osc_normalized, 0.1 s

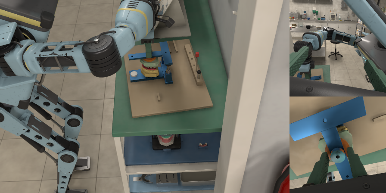R 505 -84 134, -1 -1 -100, -3 -100 1, 36. L 372 193 448, -14 -99 -7, -97 15 -18, 110. Camera 514 -1193 990, -3 71 -70, 100 -3 -6

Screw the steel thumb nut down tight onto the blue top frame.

[0.000, 0.000, 0.000, -0.001, -0.006, 0.028, 0.34, 0.000, 0.000, 0.000, 0.000, 0.000, 0.000, -1.00]
